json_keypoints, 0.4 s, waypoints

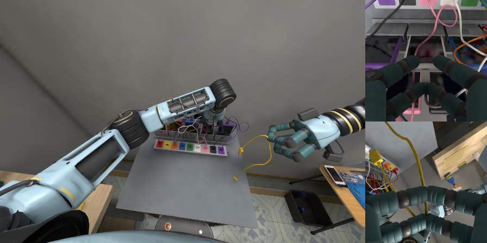R 330 -202 328, -16 78 -60, -84 21 50, 0, tips 19 -3 107, 19 5 108, -19 5 108, -19 -5 108. L 534 -74 188, 32 0 -95, -1 100 0, 15, tips 19 16 131, 19 -15 131, -19 -7 128, -19 6 128. Base. Camera 129 7 624, 66 9 -74, 13 -99 0
{"right": {"points": [349.2, -295.7, 400.5, 338.7, -203.8, 323.5, 321.8, -199.6, 333.4], "thumb": [18.6, -3.4, 106.9], "index": [18.6, 5.1, 107.7], "middle": [-18.6, 5.0, 108.2], "ring": [-18.6, -5.4, 108.4]}, "left": {"points": [496.4, -74.6, 302.1, 534.2, -56.9, 188.2, 534.7, -91.9, 188.3], "thumb": [19.0, 15.8, 131.1], "index": [18.6, -15.4, 131.0], "middle": [-18.6, -7.1, 127.9], "ring": [-18.6, 6.1, 127.9]}, "base": [0.0, 0.0, 0.000]}

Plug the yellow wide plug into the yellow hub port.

{"right": {"points": [350.2, -295.6, 400.4, 339.6, -203.7, 323.3, 322.8, -199.5, 333.2], "thumb": [18.6, 12.4, 90.2], "index": [18.6, -17.9, 78.6], "middle": [-18.6, -18.4, 78.4], "ring": [-18.6, 18.3, 78.4]}, "left": {"points": [498.3, -74.2, 290.0, 535.3, -56.1, 176.0, 535.8, -91.1, 176.0], "thumb": [19.0, 15.7, 131.2], "index": [18.6, -15.3, 131.1], "middle": [-18.6, 13.1, 116.6], "ring": [-18.6, -12.9, 116.8]}}
